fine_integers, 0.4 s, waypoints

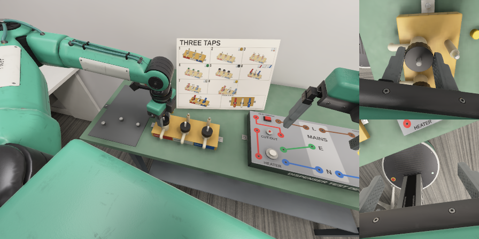R 395 -155 288, 0 0 -100, 0 -100 0, 110. L 419 241 85, 0 3 -100, 100 -4 0, 41. Base. Head 25 52. Camera 122 33 543, 55 26 -79, 43 -90 0
39515,-15495,28786,31409,-9,-28,11000,41888,24065,8487,-22505,-21595,-416,4071,0,0,0,4407,9080

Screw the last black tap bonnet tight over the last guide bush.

39512,-15499,28779,31414,-8,-14,11000,41900,24052,8049,-22507,-21594,-414,3093,10,0,-1,4403,9078
